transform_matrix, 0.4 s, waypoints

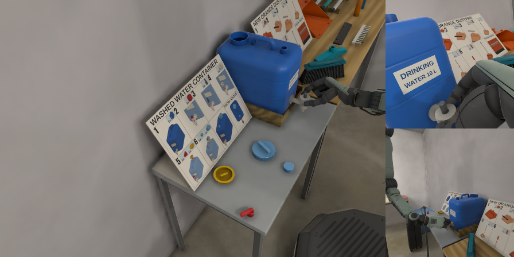R 487 -92 93, 62 54 -56, 73 -66 17, 18, tips 20 30 149, 20 81 150, 8 53 77, -14 51 69. Camera -21 787 935, 59 -38 -71, -62 -77 -10
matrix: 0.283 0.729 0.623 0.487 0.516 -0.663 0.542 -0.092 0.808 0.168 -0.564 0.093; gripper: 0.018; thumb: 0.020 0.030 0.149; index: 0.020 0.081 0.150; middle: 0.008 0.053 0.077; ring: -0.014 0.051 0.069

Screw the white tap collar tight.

matrix: 0.296 0.707 0.642 0.488 0.514 -0.685 0.517 -0.092 0.805 0.177 -0.566 0.093; gripper: 0.003; thumb: 0.021 0.045 0.145; index: 0.023 0.066 0.146; middle: 0.008 0.054 0.076; ring: -0.014 0.052 0.067
